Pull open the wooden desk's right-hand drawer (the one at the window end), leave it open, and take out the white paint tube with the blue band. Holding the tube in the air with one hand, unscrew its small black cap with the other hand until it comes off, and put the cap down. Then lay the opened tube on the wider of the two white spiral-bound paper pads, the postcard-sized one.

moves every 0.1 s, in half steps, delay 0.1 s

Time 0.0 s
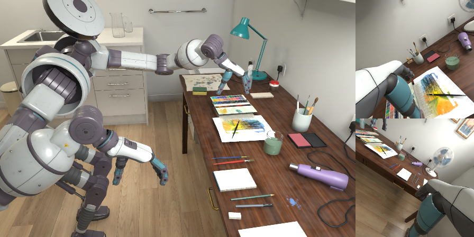C530 R470642400500600500599500511119t521486652i530630654m506630655e350645372 L569633548500600500401500489119t522514652i530370654m506370654e479628628

hold
R517498497499502494500t500503501i500497501m500496500
R544496491498504484500t500507501i500493501m500493500
R574494490497504472500t500510501i500490501m500490500
R593492488497506464500t500511501i500489500m500489500
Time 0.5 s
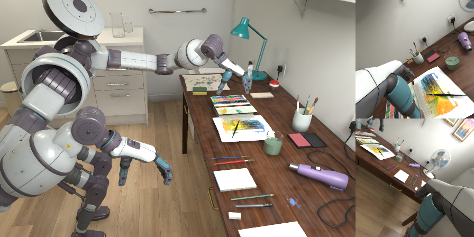C530 R478641399509600499599491509109t521493653i530622655m506624654e352646372 L569633548500600500401500489119t522514652i530370654m506370654e479628628

R603492487498506460500t500510500i500490500m500489500
R606496489499508458500t500511500i500490500m500489500
R602506499499510458500t500510500i500490500m500489500
R597514510500510457500t500510500i500490500m500489500
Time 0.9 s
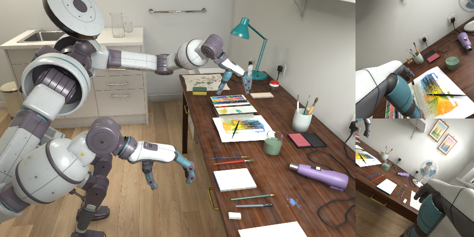C530 R500640397534594496594466503083t521506653i530609655m506610654e358650372 L569633548500600500401500489119t522514652i530370654m506370654e479628628

R579534526505510457500t500511500i500489500m500489500
R555556547507510457500t500510500i500489500m500489500
R524576564508508460500t500509500i500489500m500488500
R501588573508506462500t500509500i500489500m500488500
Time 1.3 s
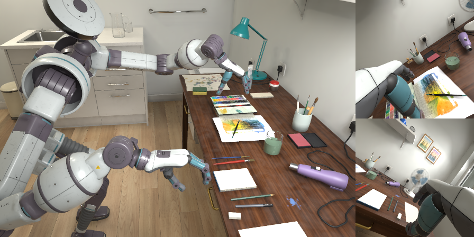C530 R513650404558582496581442496058t521518653i530596655m506596655e358668383 L569634548500600500401500489119t522514652i530370654m506370654e479628628

R487596573508502462500t500509500i500489500m500488500
R483600568507498461500t500509500i500494500m500495500
R486600560503494459500t500509500i500494500m500495500
R489598553502494458500t500502499i500496499
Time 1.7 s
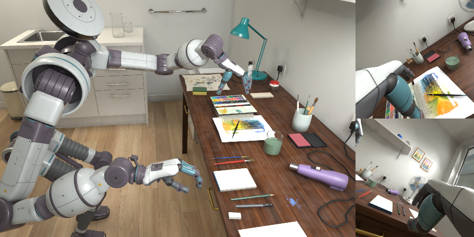C530 R511669418577564499564423493037t521528654i530586655m506586655e345691412 L569633548500600500401500489119t522514652i530370654m506370654e479628628

R497594544501492460500t501509498i500490498m500494499
R503592538501492460500t500501500i500499500m500499500
R508586532501490460500t500503500i500499500m500499500
R510580528499490458500t500508498i500497499m500498499
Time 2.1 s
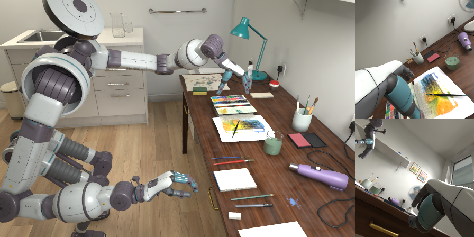C530 R512686427592540503540408496029t522533653i530581654m506582654e339698427 L569633548500600500401500489119t522514652i530370654m506370654e479628628

R513572523498490460500t499500500i500502500m500501500
R517570521498490460500
R517562518497490464500
R514552514497492472500t500498501
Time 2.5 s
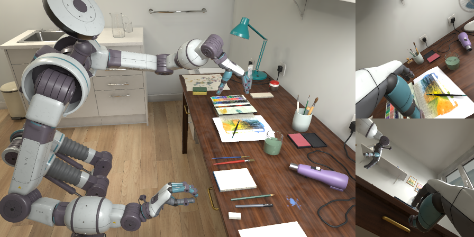C530 R514698432598516508516401499028t521534653i530582654m506583654e345701429 L569633548500600500401500489119t522514652i530370654m506370654e479628628

R509532508500494483500
hold
hold
R501498498
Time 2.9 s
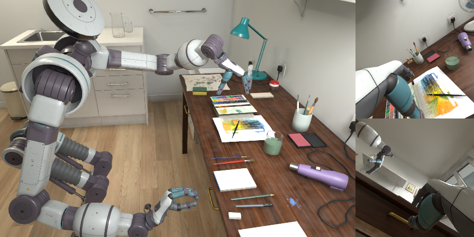C530 R516703434599505511505400500030t521533653i530583654m506583654e352704429 L569633548500600500401500489119t522514652i530370654m506370654e479628628

hold
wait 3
R503500499
R518502502
R534506503
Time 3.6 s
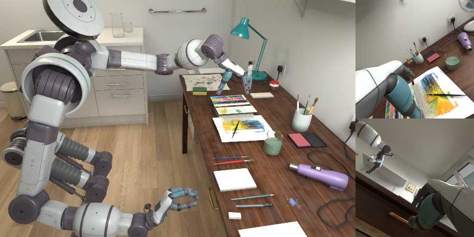C530 R516703433599506512506400500030t521533653i530583654m506583654e352704429 L569633548500600500401500489119t522514652i530370654m506370654e479628628

R552510506
R560514507
R564512509
R562512508
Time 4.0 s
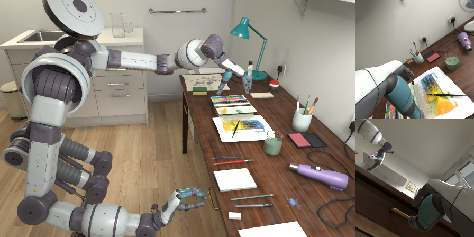C530 R527705435599505512505400500030t521533653i530583654m506583654e365707430 L569633548500600500401500489119t522514652i530370654m506370654e479628628

R553510507
R540506505
R522502503t500503500m500501501
R511498502t500506500i500496500m500499501
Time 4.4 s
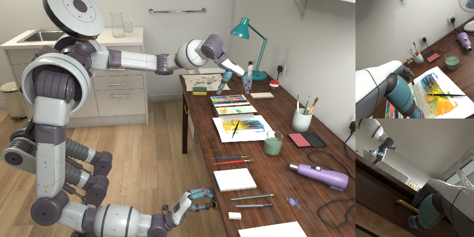C530 R536707436599505511505400500028t521533653i530583654m506579653e373709431 L569634548500600500401500489119t522514652i530370654m506370654e479628628

R506496502499500502500m500498502
R504496501t500505500m500498501
Rt500505500i500496500m500497501
Rt500505500i500496500m500496500
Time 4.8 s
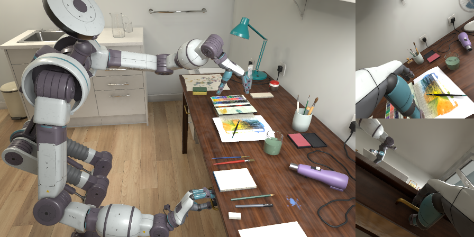C530 R537707436599505511505400500018t521539653i530579654m506575654e373709431 L569633548500600500401500489119t522514652i530370654m506370654e479628628

Rt500505500m500496501
Rt500505500i500496500m500495500
Rt500505500i500496500m500495500
Rt500505500i500496500m500495500
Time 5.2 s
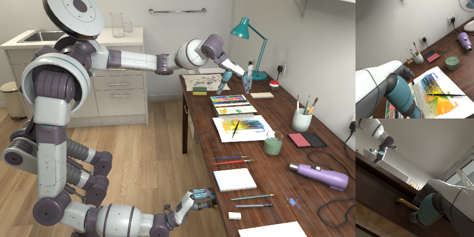C530 R537707436599505511505400500007t521545653i530575654m506570655e373709431 L569633548500600500401500489119t522514652i530370654m506370654e479628628

Rt500505500i500496500m500495500
Rt500505500i500496500m500497500
Rt500503500i500496500
Rt500500499i500495500
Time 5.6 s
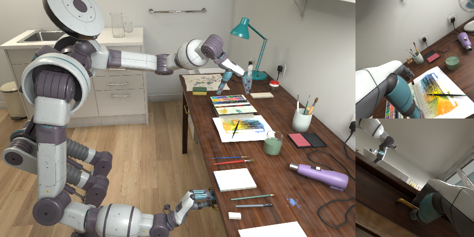C530 R537707436599506511506400500000t522550654i530570655m506564655e373709431 L569634548500600500401500489119t522514652i530370654m506370654e479628628

Ri500495500
Rt501510497i500496498m500497499
Rt502520493i500492495m500494497
Rt503527490i499488494m500492496
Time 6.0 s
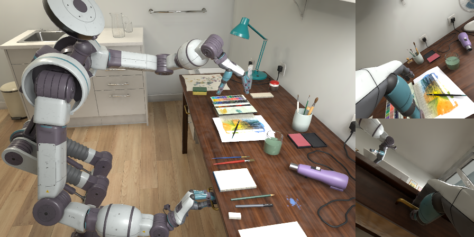C530 R537707436599506511506400500000t522550653i530565654m506563654e373709431 L569633548500600500401500489119t522514652i530370654m506370654e479628628

R487498498
R460496495
R431496492
R401494489
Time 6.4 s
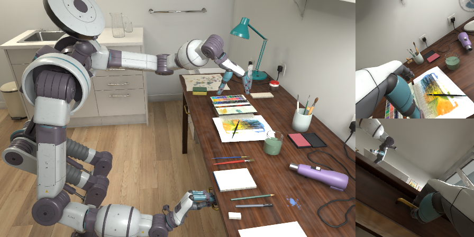C530 R534708436599506511506400500000t521553653i529566654m505561653e368708430 L569634548500600500401500489119t522514652i530370654m506370654e479628628

R384494487
R381494487t503524490
R382496486
R384496487
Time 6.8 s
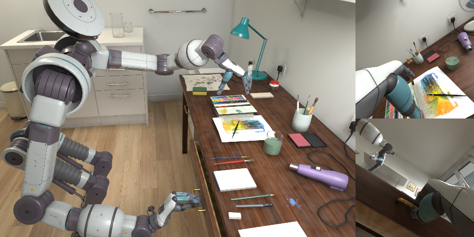C530 R514708433599506511506400500000t521553653i529566654m505561653e349703430 L569634548500600500401500489119t522514652i530370654m506370654e479628628

R382496486
R382496486
R384496487
R384496487
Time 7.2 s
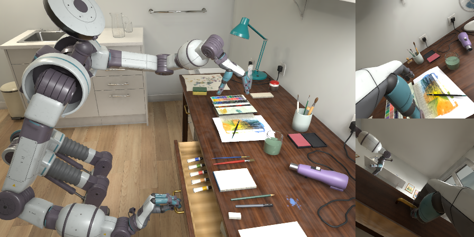C530 R493708431599506511506400501000t521553653i529566654m505561653e331695430 L569634548500600500401500489119t522514652i530370654m506370654e479628628

R384496487
R382496486
R392496488
R409496489
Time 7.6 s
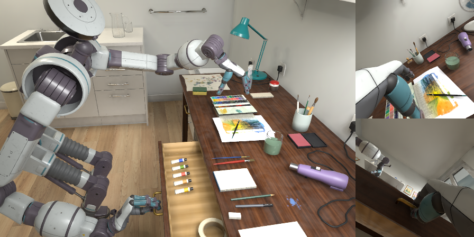C530 R473707429599506511506400501000t521553653i529566654m505561653e315686431 L569634548500600500401500489119t522514652i530370654m506370654e479628628

R438496492
R463496494
hold
R487496498
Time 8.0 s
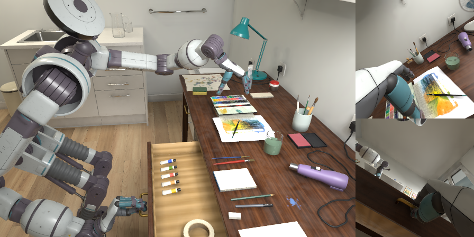C530 R464707428599506511506400501000t521553653i529566654m505561653e311682432 L569634548500600500401500489119t522514652i530370654m506370654e479628628

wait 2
Rt502512496i500493498m501497499
Rt501500500i500499500m500499500
Rt500499500i500501500m500501500
hold
Rt500501499i500501499m500501499
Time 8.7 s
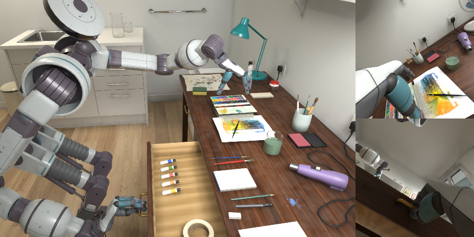C530 R463707428599505511505400501000t521550654i529567654m505563655e310682432 L569634548500600500401500489119t522514652i530370654m506370654e479628628

hold
Rt500498499i500505500m500504499
Rt500493499i500510500m500513500
Rt501487499i501514500m500514499
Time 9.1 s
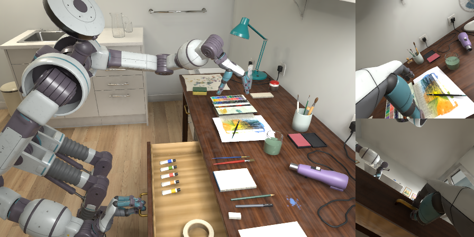C530 R463707428599505511505400501001t521547653i529571654m505567654e310682432 L569634548500600500401500489119t522514652i530370654m506370654e479628628

Rt501485499i501513500m501516499
Rt501490500i501508501m501508500
Rt500496501i500502501m500503501
R487500498t500500501i500499501m500499501
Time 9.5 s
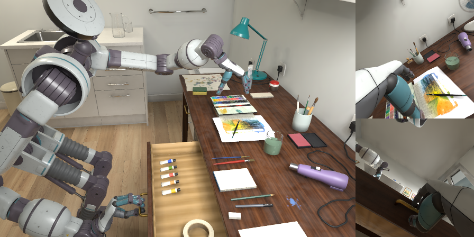C530 R462707428599505511505400501031t522533652i530585654m506584654e310681432 L569634548500600500401500489119t522514652i530370654m506370654e479628628

R462498496i500497500
R440496493
R431494492
R447496493
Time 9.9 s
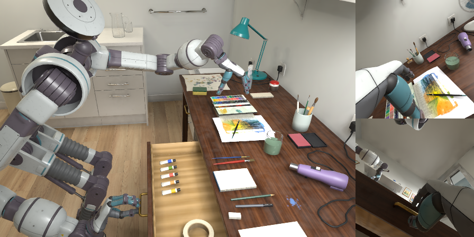C530 R454706427599506511506400501029t522533653i530582655m506582654e303675433 L569633548500600500401500489119t522514652i530370654m506370654e479628628

R473498497
hold
hold
hold
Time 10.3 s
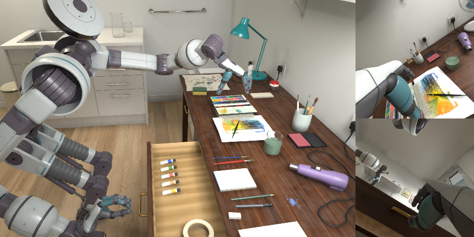C530 R449706426599506511506400501028t522533653i530582655m506582654e301673434 L569634548500600500401500489119t522514652i530370654m506370654e479628628

hold
R500494500e499498504 L500490500e499506490
R500480500e498488506 L500478500e497508479
R500466500e498476506 L500462500e495500472
R500454500e498466503 L500450500e495488472
